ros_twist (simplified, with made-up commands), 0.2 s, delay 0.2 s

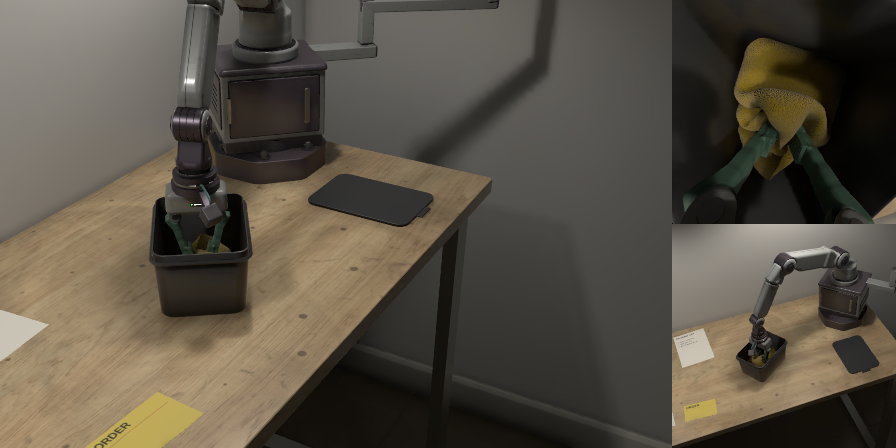R 439 -204 906, 0 1 -100, -16 -99 -1, 6. Camera 1614 -361 1585, -84 27 -47, 29 96 2

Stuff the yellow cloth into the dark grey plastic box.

twist: {linear: {x: 0.000, y: -0.004, z: 0.001}, angular: {x: -0.01, y: 0.01, z: 0.00}}
gripper: {position: 0.028}
